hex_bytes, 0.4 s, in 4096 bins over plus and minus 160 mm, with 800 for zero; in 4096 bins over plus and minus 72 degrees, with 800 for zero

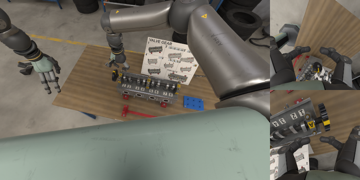R -95 566 440, 0 100 0, -88 1 48, 24, tips 0 -22 129, 23 101 131, 0 20 131, -23 102 129. L -424 486 325, -1 100 0, -17 0 99, 23, tips 0 21 129, 23 -103 129, 0 -19 131, -23 -102 129. Base. Camera 784, 0 90 44, 100 0 0

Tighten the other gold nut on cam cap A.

80B7E08FB8028007F2D728008197F98007F08098007CA7ED8007F680D800800800800800800D15800800800800800800800800800800800800800800800
